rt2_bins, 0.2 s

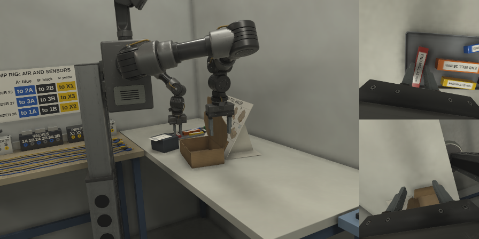R 406 -142 197, 0 7 -100, -100 -5 0, 66. L 320 559 32, -3 21 -98, 99 11 0, 23. Base. Camera 47 -1415 540, 14 97 -21, 98 -16 -7

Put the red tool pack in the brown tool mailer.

0 128 128 128 128 128 128 101 135 123 155 128 129 133 254 128 128 128
